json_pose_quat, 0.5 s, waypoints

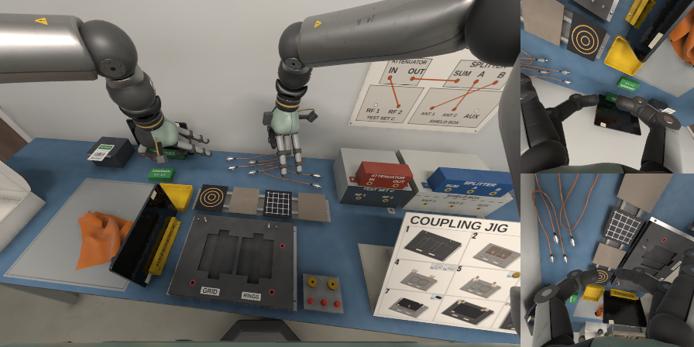R 597 -47 218, -7 13 -99, -94 -34 3, 22, tips 0 -21 129, 23 102 129, 0 19 130, -23 102 129. L 557 251 236, 24 7 -97, -28 96 0, 22, tips 0 21 129, 23 -103 129, 0 -19 131, -23 -103 129. Base. Head 0 49. Camera 134 1 648, 66 0 -75, 0 -100 0
{"right": {"position": [0.597, -0.047, 0.218], "rotation": [0.032, -0.816, 0.574, 0.067], "gripper": 0.022, "thumb": [0.000, -0.021, 0.129], "index": [0.023, 0.102, 0.129], "middle": [0.000, 0.019, 0.130], "ring": [-0.023, 0.102, 0.129]}, "left": {"position": [0.557, 0.251, 0.236], "rotation": [0.126, -0.142, 0.982, 0.018], "gripper": 0.022, "thumb": [0.000, 0.021, 0.129], "index": [0.023, -0.103, 0.129], "middle": [0.000, -0.019, 0.131], "ring": [-0.023, -0.103, 0.129]}, "base": [0.000, 0.000, 0.000], "head": [0.001, 0.850]}

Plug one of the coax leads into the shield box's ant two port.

{"right": {"position": [0.596, -0.047, 0.218], "gripper": 0.021, "thumb": [0.000, -0.020, 0.129], "index": [0.023, 0.102, 0.130], "ring": [-0.023, 0.102, 0.130]}, "left": {"position": [0.557, 0.252, 0.236], "thumb": [0.000, 0.021, 0.128], "middle": [0.000, -0.019, 0.130]}, "base": [0.032, 0.129, -0.050]}
